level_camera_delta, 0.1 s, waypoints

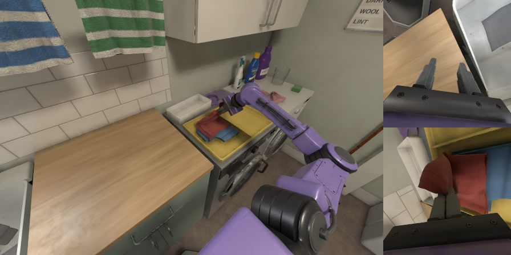R 160 436 617, -39 77 50, 47 63 -62, 7. L -441 386 66, 0 100 0, -100 0 1, 45. Base. Head -38 42. Camera 579, 0 67 74, 100 0 0

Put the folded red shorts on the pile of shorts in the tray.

R528549462515499511498 L499500500 B499500500 E501500
